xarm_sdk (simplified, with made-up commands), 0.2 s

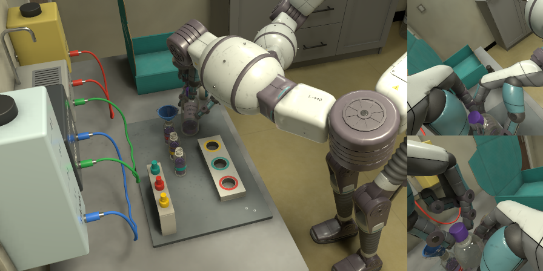R 649 -122 99, 75 36 -55, 44 -90 2, 46, tips 22 23 154, 30 90 155, 5 89 155. L 652 -118 168, 2 0 -100, 5 100 0, 7, tips 22 -39 152, 24 -78 154, 9 -55 79. Base. Camera 890 853 901, -20 -71 -67, -96 29 -2
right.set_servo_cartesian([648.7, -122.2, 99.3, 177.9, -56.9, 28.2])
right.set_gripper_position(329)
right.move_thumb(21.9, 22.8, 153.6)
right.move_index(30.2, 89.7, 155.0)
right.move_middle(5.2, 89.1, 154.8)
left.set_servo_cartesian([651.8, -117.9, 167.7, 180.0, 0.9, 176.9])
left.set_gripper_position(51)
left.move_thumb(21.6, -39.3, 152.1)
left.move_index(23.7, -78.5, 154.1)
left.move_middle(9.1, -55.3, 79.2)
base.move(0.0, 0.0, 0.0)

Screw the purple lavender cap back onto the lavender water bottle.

right.set_servo_cartesian([649.6, -123.3, 99.2, 178.5, -56.5, 32.7])
right.set_gripper_position(221)
right.move_thumb(24.3, 55.8, 145.5)
right.move_index(29.7, 68.6, 149.9)
right.move_middle(6.0, 78.4, 151.9)
left.set_servo_cartesian([652.5, -119.1, 166.7, 180.0, 0.4, 153.9])
left.set_gripper_position(0)
left.move_thumb(26.5, -71.2, 139.5)
left.move_index(29.5, -47.4, 141.0)
left.move_middle(9.1, -54.7, 79.7)
base.move(-0.1, -0.1, 0.0)
